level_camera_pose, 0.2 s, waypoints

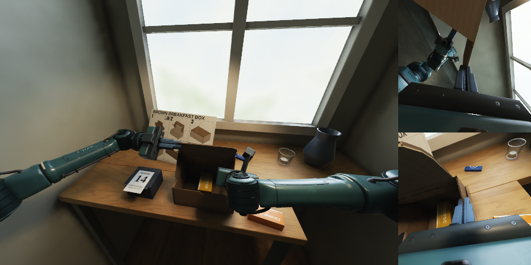R 124 353 359, 17 55 82, 97 4 -23, 2. L -70 248 383, 99 0 -17, 14 -56 82, 2. Base. Camera 1429, 0 46 89, 100 0 0
R531588340517555582597504477002 L483562346599500483514444582002 B500500500

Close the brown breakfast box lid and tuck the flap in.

R531588340517555582597504477020 L483562346599500483514444582000
